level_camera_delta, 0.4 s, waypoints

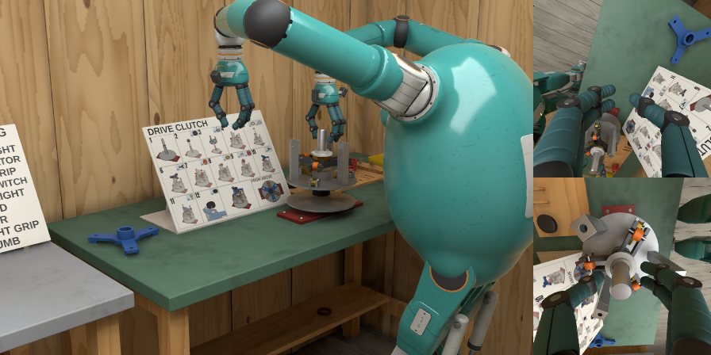R 161 381 1847, 1 100 -2, 67 -2 -74, 50, tips 0 -34 145, 12 33 147, -12 33 147. L -86 291 1576, 0 100 1, -88 -1 47, 19, tips 0 19 145, 12 -17 147, -12 -17 147. Base. Camera 604, 0 26 96, 100 1 0

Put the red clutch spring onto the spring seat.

R563469559500503500514t500493500i500507500m500507500 L500500500500500500501t500500500i500500500m500500500 B500500500
